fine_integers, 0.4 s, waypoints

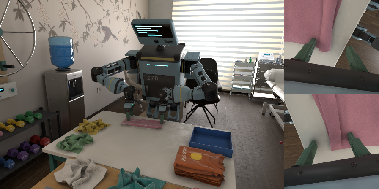R 352 -142 816, -4 1 -100, 99 10 -4, 73. L 310 102 815, -4 0 -100, -99 -12 4, 72. Base. Camera 1672 447 1420, -90 -34 -28, -36 93 2
35249,-14217,81551,-20835,-22996,328,7298,30998,10214,81537,23299,-20707,-456,7159,0,0,0

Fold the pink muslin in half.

35009,-14350,81320,-20808,-22927,434,7641,30729,10198,81107,23183,-20629,-611,7630,-4,3,2
